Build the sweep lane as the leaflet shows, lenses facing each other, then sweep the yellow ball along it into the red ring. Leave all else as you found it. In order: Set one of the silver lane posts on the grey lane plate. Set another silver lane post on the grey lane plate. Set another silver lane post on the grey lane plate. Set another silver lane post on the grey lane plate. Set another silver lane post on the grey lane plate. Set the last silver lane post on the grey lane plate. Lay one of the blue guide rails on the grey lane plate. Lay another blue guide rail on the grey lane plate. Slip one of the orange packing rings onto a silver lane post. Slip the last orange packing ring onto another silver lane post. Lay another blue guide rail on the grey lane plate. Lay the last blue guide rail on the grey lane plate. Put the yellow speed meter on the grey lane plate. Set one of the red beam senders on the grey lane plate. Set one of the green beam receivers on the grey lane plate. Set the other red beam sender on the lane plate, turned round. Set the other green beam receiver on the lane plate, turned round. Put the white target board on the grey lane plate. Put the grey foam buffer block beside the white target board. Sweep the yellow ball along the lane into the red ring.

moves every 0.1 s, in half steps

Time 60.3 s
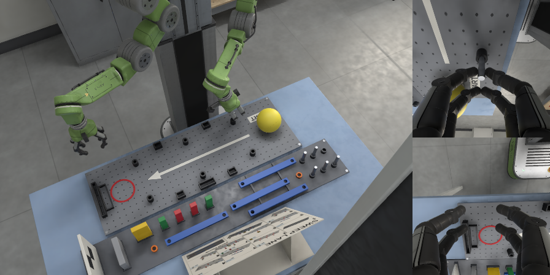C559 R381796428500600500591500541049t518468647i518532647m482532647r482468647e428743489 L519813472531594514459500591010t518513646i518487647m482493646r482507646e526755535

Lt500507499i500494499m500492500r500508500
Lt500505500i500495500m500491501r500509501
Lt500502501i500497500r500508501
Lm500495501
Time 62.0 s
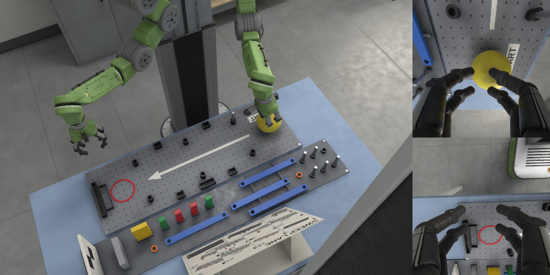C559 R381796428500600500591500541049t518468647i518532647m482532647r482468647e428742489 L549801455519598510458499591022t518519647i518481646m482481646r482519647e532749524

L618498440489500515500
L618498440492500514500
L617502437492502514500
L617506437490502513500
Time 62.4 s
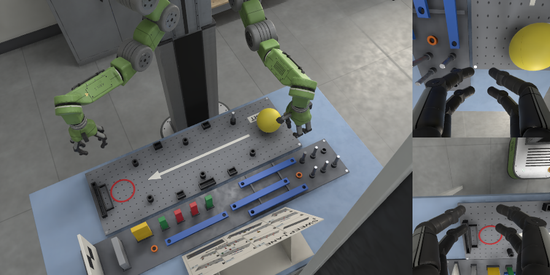C559 R381796428500600500591500541049t518468647i518532647m482532647r482468647e428742489 L576801440506600505458499591022t518519647i518481646m482481646r482519647e544747509

L608512442492500509500
L593520451493500506500
L559530469494500504500
L528536486
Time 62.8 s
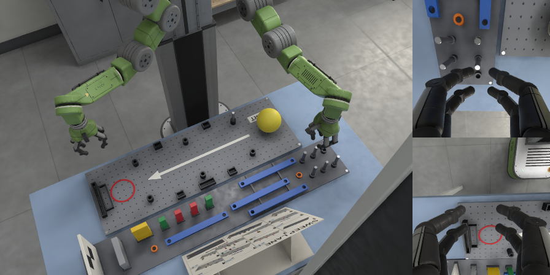C559 R381796428500600500591500541049t518468647i518532647m482532647r482468647e428742489 L596806430500600501458499591022t518519647i518481646m482481646r482519647e557742496

L506524496
hold
hold
hold
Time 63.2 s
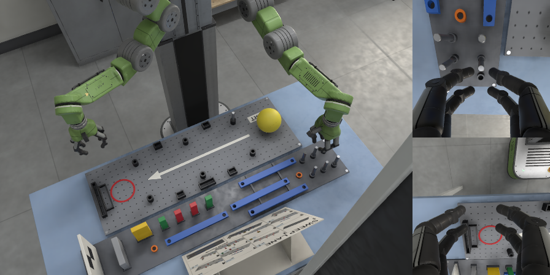C559 R381796428500600500591500541049t518468647i518532647m482532647r482468647e428742489 L596809429500600500458500591022t518519647i518481646m482481646r482519647e557743496

hold
hold
L502500501
hold
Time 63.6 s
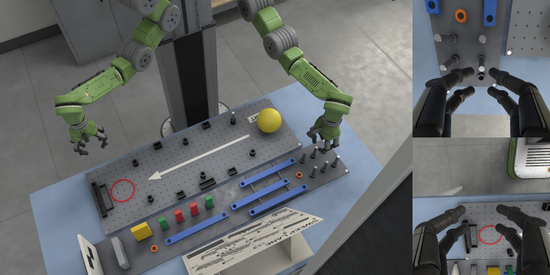C559 R381796428500600500591500541049t518468647i518532647m482532647r482468647e428742489 L597809429500600500458500591022t518519647i518481646m482481646r482519647e557743496

hold
hold
L499512502
L499526502
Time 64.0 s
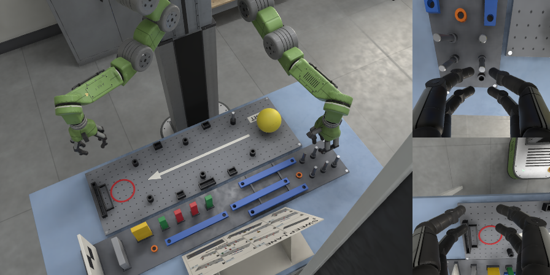C559 R381796428500600500591500541049t518468647i518532647m482532647r482468647e428742489 L597811429500600500458500591022t518519647i518481646m482481646r482519647e558743496

L498532504
L499526502
L499514502
hold
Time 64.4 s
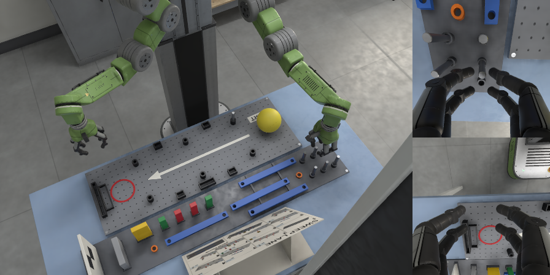C559 R381796428500600500591500541049t518468647i518532647m482532647r482468647e428742489 L596816429500600500458500591022t518519647i518481646m482481646r482519647e558744495

hold
Lt500497500i500502500m500502500r500497500
Lt500495500i500504500m500504500r500495500
Lt500495500i500504500m500504500r500495500
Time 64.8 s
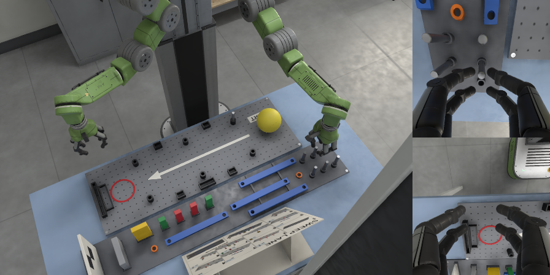C559 R381796428500600500591500541049t518468647i518532647m482532647r482468647e428742489 L596816429500600500458500591018t518517647i518482646m482483646r482517647e558744496

Lt500495500i500504500m500504500r500495500
Lt500495500i500504500m500504500r500495500
Lt500495500i500504500m500504500r500495500
Lt500499500i500502500m500504500r500495500
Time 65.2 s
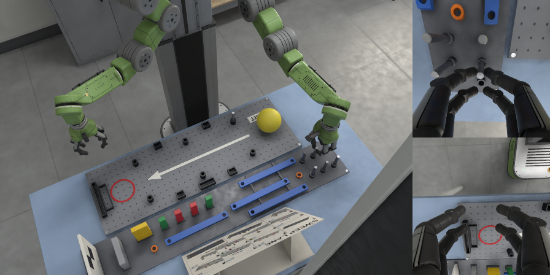C559 R381796428500600500591500541049t518468647i518532647m482532647r482468647e428742489 L596816429500600500458500591009t518511647i518486647m482488646r482510647e558744496

Lt500501500i500499500m500504500r500495500
Lm500504501r500494500
Lm500505501
Lm500505500
